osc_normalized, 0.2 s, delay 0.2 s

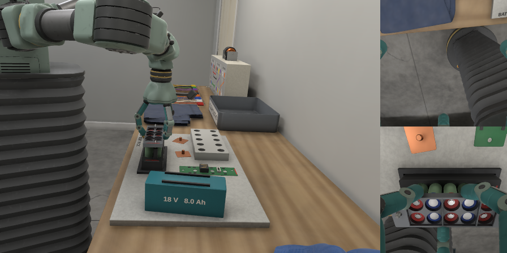R 370 -325 101, 0 1 -100, -81 -58 0, 61, tips 0 -37 146, 30 15 145, -39 22 147. L 440 103 330, 0 0 -100, 0 -100 0, 142, tips 0 82 147, 71 -41 147, -71 -41 147. Base. Camera 60 -1074 379, 46 83 -30, 88 -47 6

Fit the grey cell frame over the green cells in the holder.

[0.000, -0.005, -0.003, 0.000, 0.000, 0.000, 0.09, 0.000, -0.024, 0.001, 0.027, 0.007, 0.002, -0.035, 0.023, 0.001, 0.000, 0.000, 0.000, 0.000, 0.000, 0.000, -1.00, 0.000, 0.000, 0.000, 0.000, 0.000, 0.000, 0.000, 0.000, 0.000, 0.000, 0.000, 0.000]
